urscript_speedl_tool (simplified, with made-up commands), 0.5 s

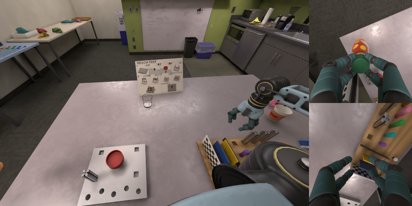R 413 453 317, 0 100 0, 52 0 -85, 36, tips 19 -27 131, 19 26 131, -19 26 131, -19 -26 131. L -613 274 110, 0 100 0, 28 0 96, 16, tips 19 16 130, 19 -16 130, -19 -13 130, -19 12 130. Base. Camera 1420, 0 70 71, 100 0 0

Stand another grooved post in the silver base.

right: speedl(in_tool([0.149, 0.086, 0.041, 0.00, 0.00, 0.65]), a=5)
right: rq_move(172)
right: set_thumb([0.000, 0.000, 0.000])
right: set_index([0.000, 0.000, 0.000])
right: set_middle([0.000, 0.000, 0.000])
right: set_ring([0.000, 0.000, 0.000])
left: speedl(in_tool([0.000, 0.000, 0.000, 0.00, 0.00, 0.00]), a=5)
left: rq_move(254)
left: set_thumb([0.000, 0.000, 0.000])
left: set_index([0.000, 0.000, -0.002])
left: set_middle([0.000, 0.000, 0.000])
left: set_ring([0.000, 0.000, -0.002])
set_base([0.000, 0.000, 0.000])
